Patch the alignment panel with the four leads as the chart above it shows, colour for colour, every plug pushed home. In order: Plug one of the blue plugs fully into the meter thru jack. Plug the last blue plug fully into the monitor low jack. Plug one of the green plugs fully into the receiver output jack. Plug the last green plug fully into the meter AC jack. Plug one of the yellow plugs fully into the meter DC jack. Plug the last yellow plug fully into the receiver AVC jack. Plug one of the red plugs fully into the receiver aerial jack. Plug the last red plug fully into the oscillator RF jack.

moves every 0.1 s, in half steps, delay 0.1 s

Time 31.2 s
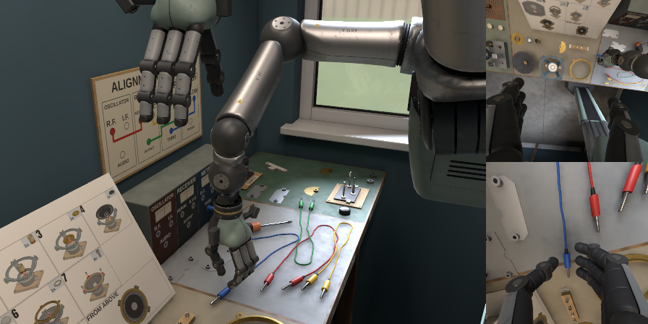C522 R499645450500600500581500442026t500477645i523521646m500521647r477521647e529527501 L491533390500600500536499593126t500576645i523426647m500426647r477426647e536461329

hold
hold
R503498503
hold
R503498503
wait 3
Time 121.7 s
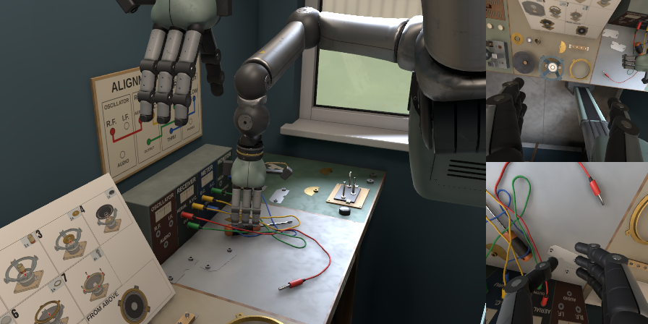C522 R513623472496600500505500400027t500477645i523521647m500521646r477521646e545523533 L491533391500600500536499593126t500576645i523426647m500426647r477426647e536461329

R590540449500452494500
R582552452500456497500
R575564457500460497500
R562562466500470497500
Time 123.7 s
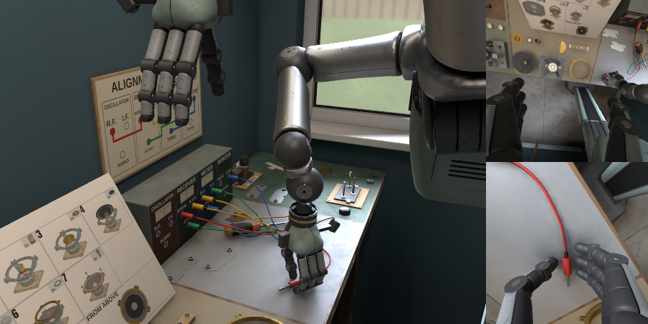C522 R538653456500600500550500413027t500477645i523521646m500521646r477521646e538545520 L491533390500600500536499593126t500576645i523426647m500426647r477426647e536461329

Rt500504499i500498500m500499500r500499500
Rt500507498i500497499m500497499r500497499
hold
R503504503
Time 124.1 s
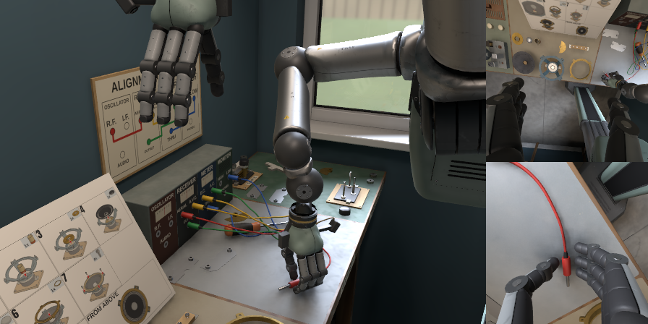C522 R538653456500600500550500413021t500481643i523520646m500519646r477520645e538545520 L491533390500600500536499593126t500576645i523426647m500426647r477426647e536461329

Ri500498500m500498500r500498500
Rt500500501m500499501r500499501
R502502504t500495502i500502501m500503501r500502501
Rm500503502r500503502
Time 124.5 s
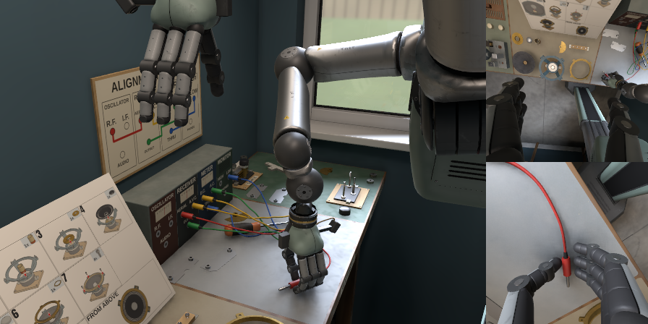C522 R538653456500600499550499413019t500483643i523519646m500519646r477519646e538545521 L491533390500600500536499593126t500576645i523426647m500426647r477426647e536461329

Rt500498501i500501501m500501501r500501501
Rt500502501i500497501m500497501r500497501
Rm500496501r500496501
Rt500504500i500495500m500495500r500496500
Rt500504500i500494500m500494500r500495500
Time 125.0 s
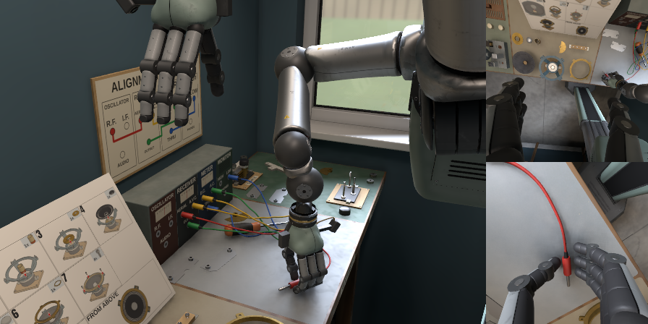C522 R538652456500600499550499413018t500482645i523518647m500518647r477518647e538545521 L491533390500600500536499593126t500576645i523426647m500426647r477426647e536461329

Rt500504501i500495500m500494500r500494500
Rt500504500i500495500
Rt500504500i500496500m500495500r500495500
Rt500504498i500498499m500497498r500499499
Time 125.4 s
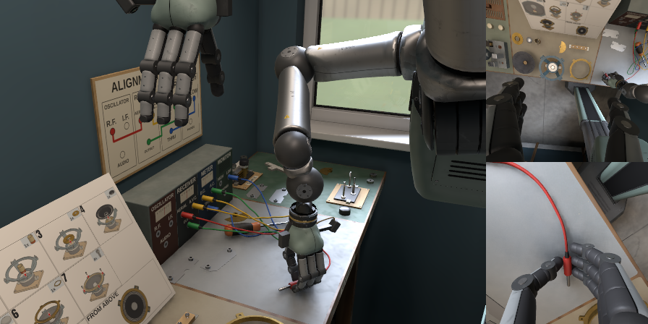C522 R538652456500600499550499413012t500485645i523513647m500515647r477514647e538545521 L491533390500600500536499593126t500576645i523426647m500426647r477426647e536461329

Rt500510496i500495498m500493498r500495498
Rt500514494i500493497m500491497r500493497
Rt500513495
hold
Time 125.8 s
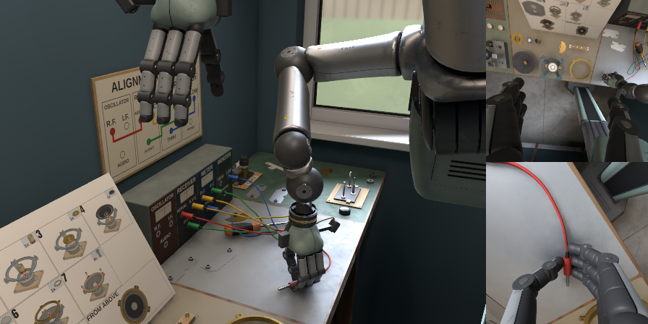C522 R538653456500600500550500413009t500488644i523510646m500514646r477512646e538545521 L491533390500600500536499593126t500576645i523426647m500426647r477426647e536461329

Ri500495498
hold
R503502503t500514494i500494497m500490497r500492497
R504492501t500518491i500491496m500487496r500489496
R502478501t500519490
R493456499500504500500
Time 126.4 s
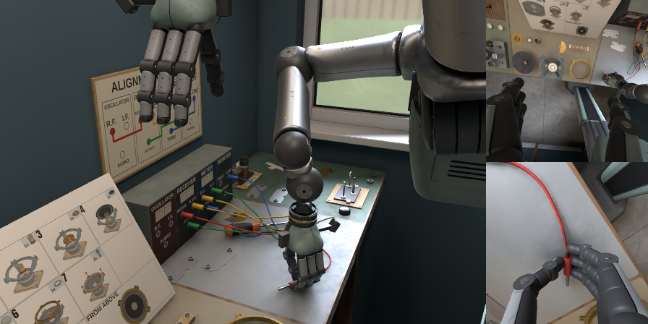C522 R538652456500600500550500413008t500488644i523509646m500513647r477512646e538544521 L491533391500600500536499593126t500576645i523426647m500426647r477426647e536461329

R480438501500510500500m500487495
R460422503500520500500e498440509
R441418507500530500500e499438504
R418432508500538500500e499452502 Le495498503
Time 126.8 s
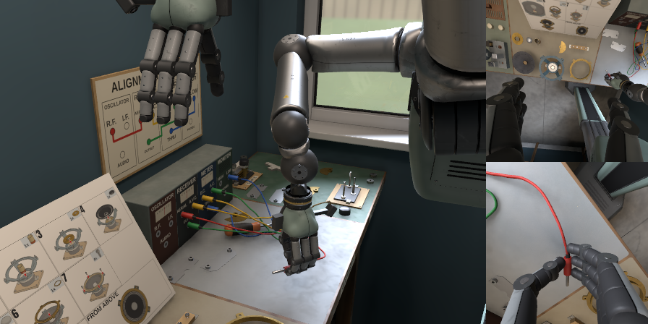C522 R533640456500600500543500410008t500489644i523509646m500514647r477512646e538536522 L491533391500600500536499593126t500576645i523426647m500426647r477426647e536461329

R404456509500542500500e497472495
R393476510500546500500
R393490513500546500500
R393500513500546500500e482488460
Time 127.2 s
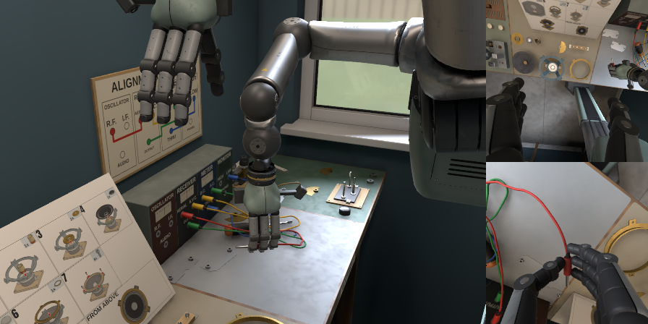C522 R513629458500600500513499401008t500489644i523509646m500514647r477512646e537529521 L491533391500600500536499593126t500576645i523426647m500426647r477426647e536461329

R393504513502544501500e477486451
R393504516502538501500e477498448
R401506519499532502500
R418506524500520503500
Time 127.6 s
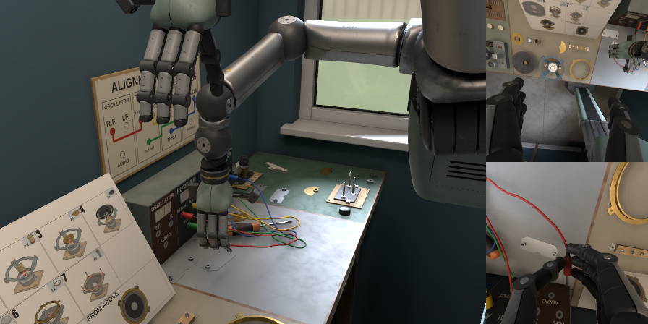C522 R486630461501600500478500402008t500489644i523508645m500514647r477512646e532528509 L491533390500600500536499593126t500576645i523426647m500426647r477426647e536461329

R441506525500510503500
R462502520
R482502511
R496500505
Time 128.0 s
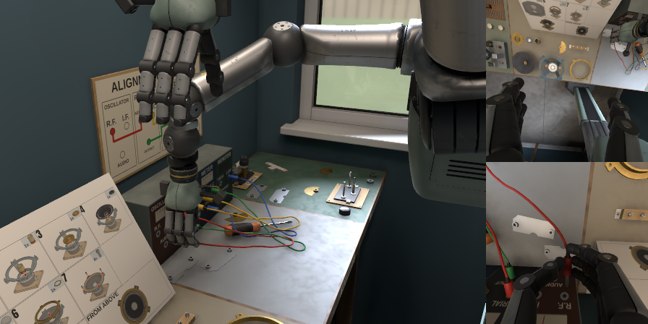C522 R474631465500600499471499404008t500489644i523508645m500514647r477512646e530530504 L491533391500600500536499593126t500576645i523426647m500426647r477426647e536461329

hold
hold
R502498501
hold
